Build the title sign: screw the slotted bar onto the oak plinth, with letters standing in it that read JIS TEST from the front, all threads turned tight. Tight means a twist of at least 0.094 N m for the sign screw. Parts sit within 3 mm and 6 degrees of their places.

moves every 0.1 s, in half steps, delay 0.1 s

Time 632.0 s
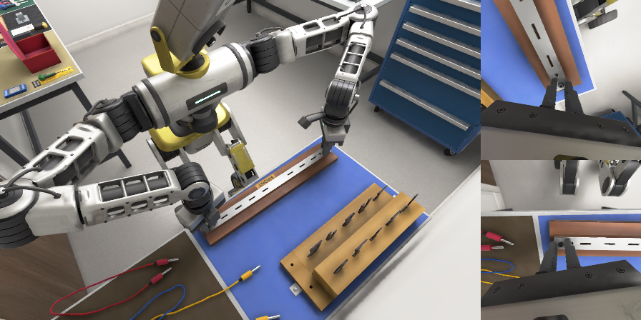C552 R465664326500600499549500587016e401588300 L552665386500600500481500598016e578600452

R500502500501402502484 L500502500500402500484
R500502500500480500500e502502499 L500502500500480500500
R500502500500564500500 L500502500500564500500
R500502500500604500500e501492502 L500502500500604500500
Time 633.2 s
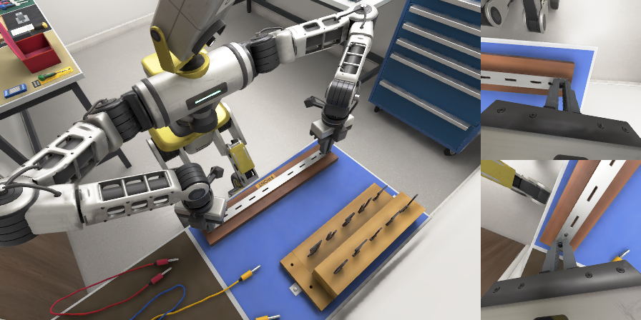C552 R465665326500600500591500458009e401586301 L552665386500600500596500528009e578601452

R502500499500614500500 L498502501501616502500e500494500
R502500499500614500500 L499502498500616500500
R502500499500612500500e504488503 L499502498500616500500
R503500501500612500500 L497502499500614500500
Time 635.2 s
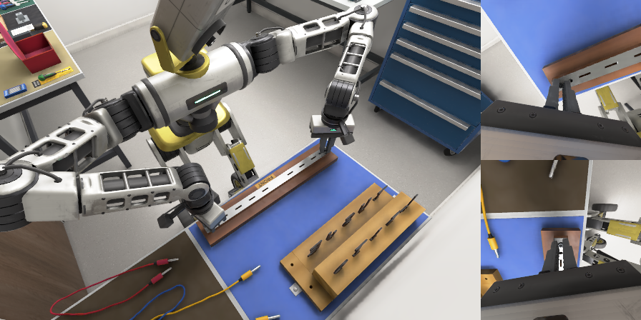C552 R465665326500600500426500567009e404579303 L551665386500600500400500503009e578601452

R500498500500408500507 L500500500500408500507
R500498500500390500500 L500500500500388500500e499496498
R500500500500388500500 L500498500500386500500
R500502500500386500500 L500498500500388500500
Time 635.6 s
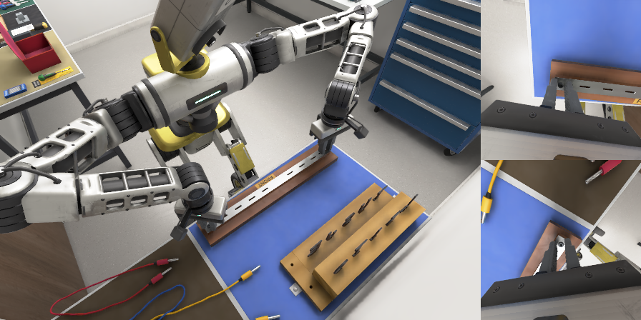C552 R465665326500600500400500499016e403581302 L551664386500600500425500434016e578601452

R500500500500386500500e499506498 L500500500500388500500
R500500500500388500500 L500502500500388500500
R500500500500388500500 L500500500500388500500e499494498
R499500498500388500500 L500500500502386499500
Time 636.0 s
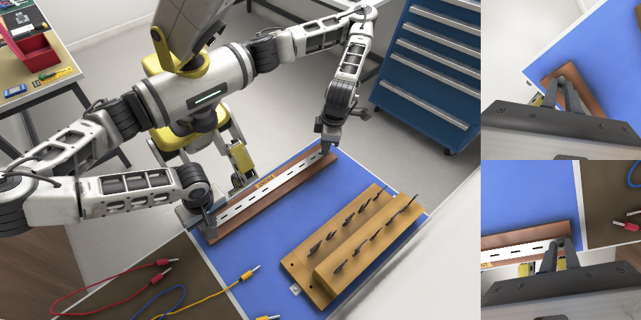C552 R465665326500600500427500432016e403582302 L551665386500600500488500401016e578601452

R500500500500388500500e499506498 L500500500500386500500
R500500500500388500500 L500500500500388500500
R500500500500386500500 L500500500500388500500
R500500500500386500500e499508498 L500500500500388500500
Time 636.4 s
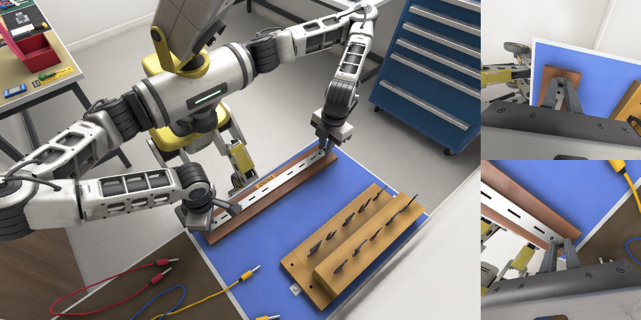C552 R465664326500600500512500401016e402585301 L551664386500600500573500432016e578601452

R500500500500388500500 L500500500500388500500e499496498
R500500500500388500500 L500500500500388500500
R500502500500388500500 L500500500500386500500
R500500500500386500500e497502499 L502500499500386500500
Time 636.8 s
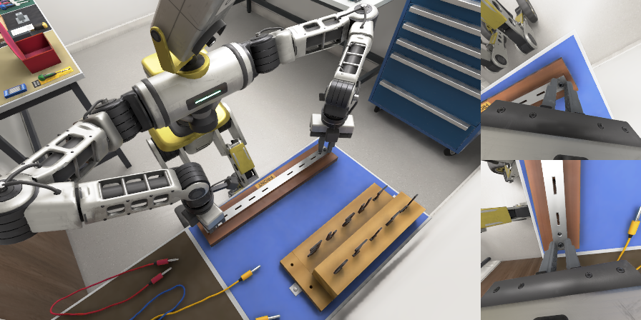C552 R465665326500600500582500442016e402587301 L551664386500600500600500509016e578601452

R500500500500386500500 L500500500500388500500
R500500500500388500500 L500500500500388500500e500494500
R500500500501388502500 L500500500500388500500
R500500500500388500500 L500500500500388500500
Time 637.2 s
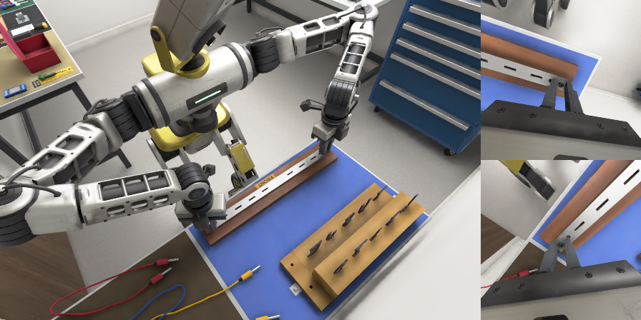C552 R465664326500600500598500522016e401588300 L551664386500600500560500580016e578600452

R500500500500388500500e500504500 L500502500500388500500
R500502500500388500500 L500502500500386500500
R500502500500386500500 L500502500500386500500e500496500
R500502500500386500500 L500502500500388500500
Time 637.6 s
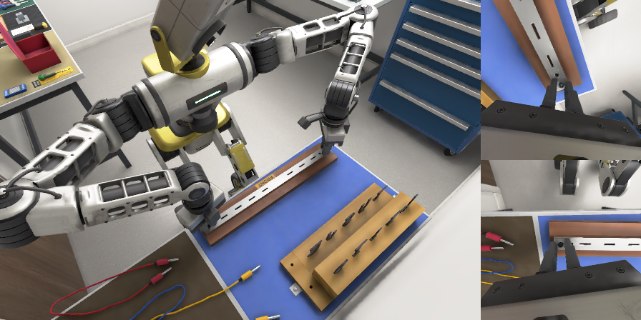C552 R465665326500600500549500587016e401589300 L551665386500600500480500598016e578600452

R500502500500402500484 L500502500500404500484
R500502500500480500500e503498501 L501502502500480500500
R502502499500564500500 L503502501500562500500
R502502499500606500500 L503502501500604500500
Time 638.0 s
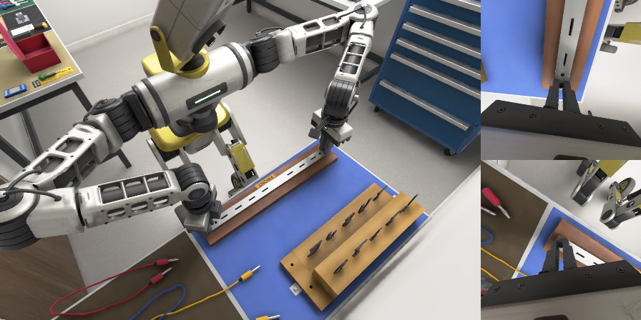C552 R465665326500600500532500595009e401589300 L551665386500600500464500593009e578601452

R500502500500614500500e503492501 L502502499500614500500e497496499
R500502500500614500500 L500502500500616500500
R500502500500614500500 L500502500500616500500
R500502500500616500500e501492502 L500502500500614500500
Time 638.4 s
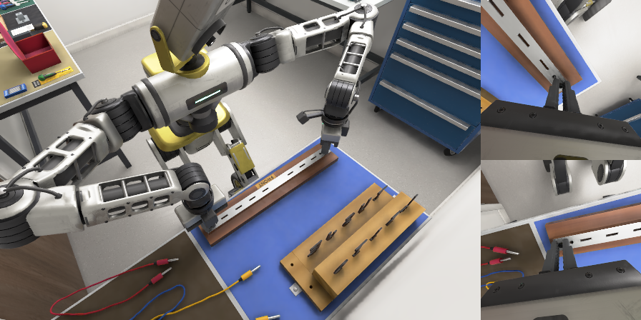C552 R465665326500600500587500549009e401588300 L552665386500600500535500594009e578600452

R502502499500616500500 L500502500500614500500
R502502499500616500500 L500502500500616500500e500496500
R502502499500616500500 L498502501500616500500
R500502500500614500500e504490503 L497502499500614500500
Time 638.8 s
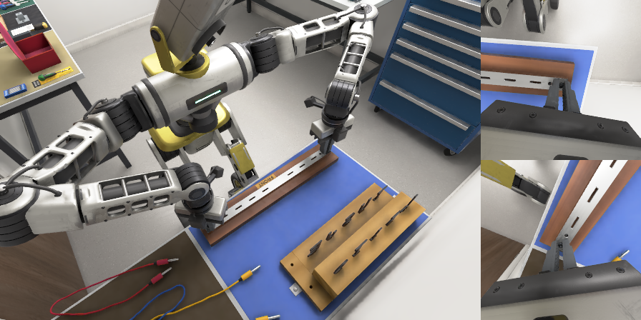C552 R465665326500600500591500458009e402587300 L552665386500600500596500527009e578600452

R500502500500614500500 L497502499501614502500
R502502499500614500500 L497502499500616500500
R502502499500614500500 L497502499500616500500e501496502
R502502499500616500500 L497502499501616502500
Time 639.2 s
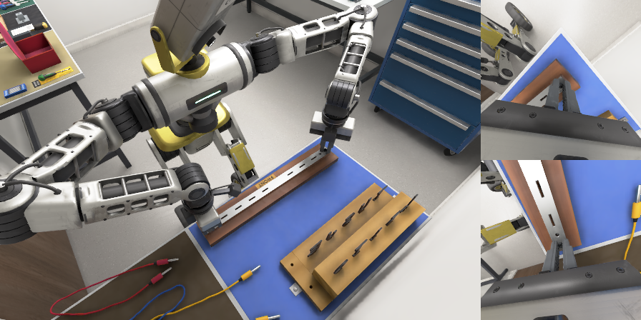C552 R465665326500600500530500405009e402586301 L552665386500600500584500446009e578600452

R502502499500616500500e505488502 L496502500501614502500
R502502499500616500500 L496502502500614500500
R502502499500614500500 L496502502500614500500
R502502499500614500500e506490504 L497502499500614500500
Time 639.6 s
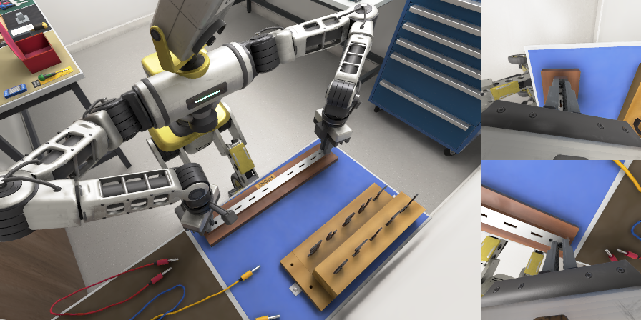C552 R465665326500600500449500414009e402584301 L552665386500600500517500402009e578601453

R502502499500616500500 L497502499501616502500
R502502499500616500500 L498502501500616500500e499496498
R502502499500616500500 L498502501500616500500
R502502499500616500500e506490504 L498502501501616502500
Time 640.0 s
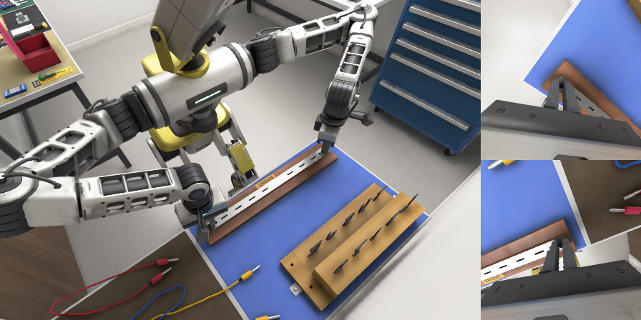C552 R465665326500600500402500480009e403582302 L552665386500600500438500421009e578600452

R500502500500616500500 L498502501500616500500
R500502500500614500500 L498502501500616500500
R500502500500606500500e506490504 L498502501500608500500e499496498
R500502500500568500500 L500502500500570500500
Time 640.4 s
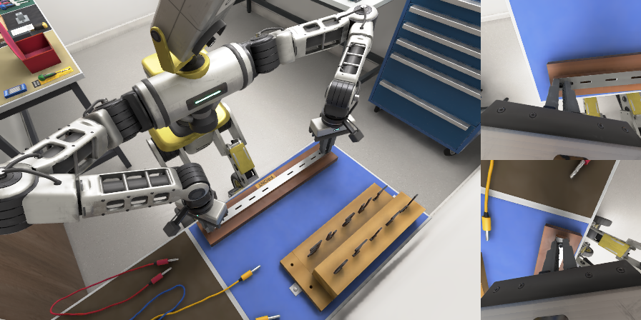C552 R465665326500600500419500558009e404580303 L552665386500600500400500492009e578601452

hold
hold
hold
R500500500500456500510 L500502500500454500510
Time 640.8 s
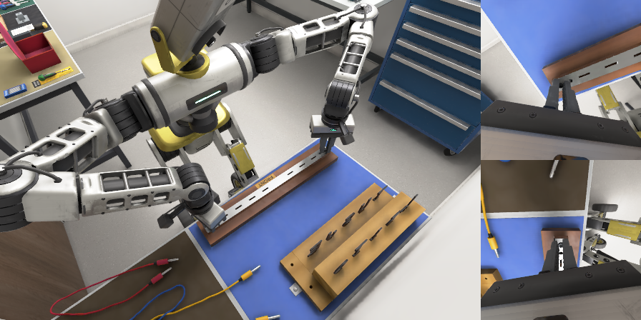C552 R465665326500600500426500567009e404579303 L552665386500600500400500504009e578600452

R500500500500408500507 L500500500500406500507
R500500500500388500500e498508496 L500500500500386500500
R500498500500388500500 L500498500500386500500
R500498500500388500500 L500500500500388500500
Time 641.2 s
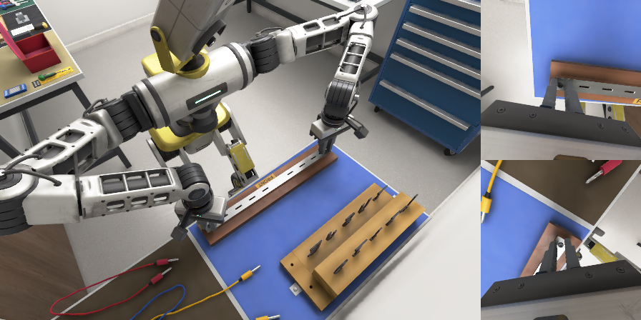C552 R465665326500600500400500499016e403581302 L551664386500600500425500434016e578601452

R500500500500388500500 L500500500500388500500e499496498
R500500500500388500500 L500500500500388500500
R500500500500386500500e497504499 L500500500500388500500
R500500500500386500500 L500500500502386499500
